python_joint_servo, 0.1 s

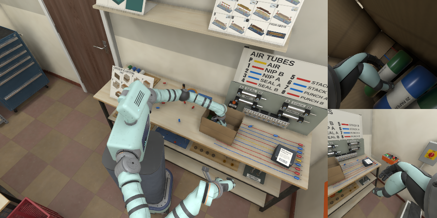R joints 59 78 -24 107 116 -80 78, 496 -233 430, 0 57 -82, 100 0 0, 32, tips 13 17 105, 18 62 106, 4 62 105. L joints 52 45 -49 56 91 -75 12, 561 334 31, -34 15 -93, -85 37 37, 50, tips 13 -8 104, 18 -70 105, 4 -70 105. Torso joints 319. Base. Camera 309 -577 1323, -12 63 -77, 99 15 -4
right.servo_j([1.029, 1.359, -0.424, 1.871, 2.022, -1.395, 1.367])
right.gripper.move(0.032)
right.move_thumb(0.013, 0.017, 0.105)
right.move_index(0.018, 0.062, 0.106)
right.move_middle(0.004, 0.062, 0.105)
left.servo_j([0.908, 0.793, -0.862, 0.973, 1.590, -1.308, 0.209])
left.gripper.move(0.050)
left.move_thumb(0.013, -0.008, 0.104)
left.move_index(0.018, -0.070, 0.105)
left.move_middle(0.004, -0.070, 0.105)
torso.move(0.319)
base.move(0.000, 0.000, 0.000)

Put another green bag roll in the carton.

right.move_thumb(0.013, 0.017, 0.104)
left.servo_j([0.919, 0.826, -0.856, 1.028, 1.611, -1.353, 0.253])
left.gripper.move(0.048)
left.move_thumb(0.013, -0.009, 0.104)
left.move_index(0.017, -0.069, 0.105)
left.move_middle(0.004, -0.069, 0.105)
